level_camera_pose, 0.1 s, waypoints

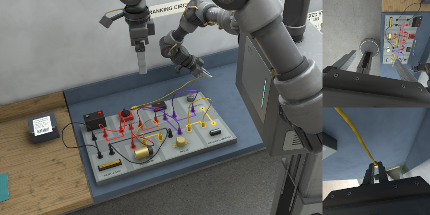R 181 1057 1555, 69 71 16, -13 -10 99, 13. L -87 546 904, 0 100 0, -12 0 99, 110. Base. Camera 1135, -3 63 78, 100 5 0
R545764639569571516487490599013 L478636476500600500488500599110 B500500500

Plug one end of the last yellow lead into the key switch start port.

R559756645544583534485470594000
